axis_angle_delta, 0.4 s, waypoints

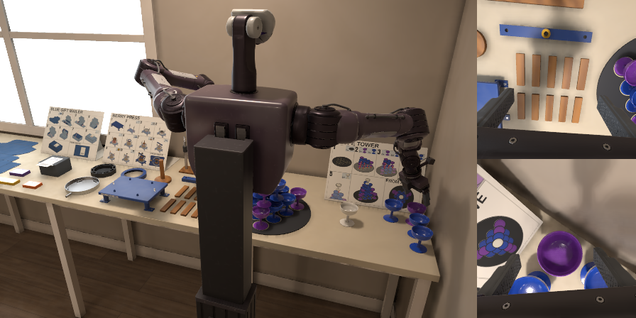R 571 -590 126, 26 -31 -91, -77 -64 0, 96. L 532 353 266, 0 0 -100, 0 -100 0, 110. Base. Camera -888 -314 877, 86 30 -41, 33 -94 -1

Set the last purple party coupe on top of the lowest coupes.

right position: 0.3 -0.7 -3.2; rotation: -0.65 -0.51 0.57 0.2
left position: 0.0 0.0 0.0; rotation: -0.71 -0.68 0.21 0.1
base: 0.0 0.0 0.0
